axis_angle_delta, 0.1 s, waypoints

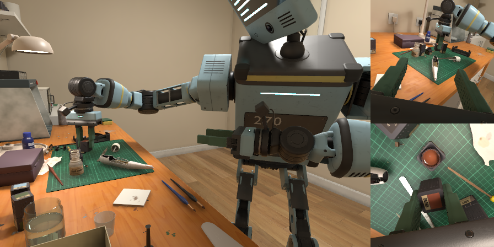R 290 -690 62, 0 0 -100, 18 -98 0, 31. L 389 -221 157, -9 -100 0, -100 9 -1, 70. Camera 939 -123 298, -94 -27 -19, -28 96 2

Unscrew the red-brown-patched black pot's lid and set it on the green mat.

right position: -0.8 0.8 -2.8; rotation: 0.00 0.00 -1.00 0.5; gripper: 0.0
left position: 0.0 0.0 0.0; rotation: 0.07 -0.11 0.99 0.2
